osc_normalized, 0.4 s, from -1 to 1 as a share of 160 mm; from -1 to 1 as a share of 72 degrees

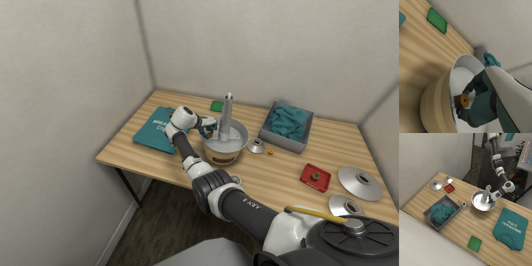R 582 -303 143, -18 -26 -95, 49 -86 14, 12, tips 14 28 124, 15 65 125, 7 45 62, -10 42 56, -22 42 51. Base. Head -23 46. Camera 66 -34 751, 64 -27 -72, -39 -92 0

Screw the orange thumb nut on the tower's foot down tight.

[0.005, 0.000, 0.001, -0.002, 0.012, 0.066, 0.64, -0.025, -0.123, 0.026, -0.014, 0.109, 0.025, 0.000, 0.000, 0.000, 0.001, -0.008, 0.000, 0.000, 0.000, 0.000, 0.000, 0.000, 0.000, 0.000, 0.000]
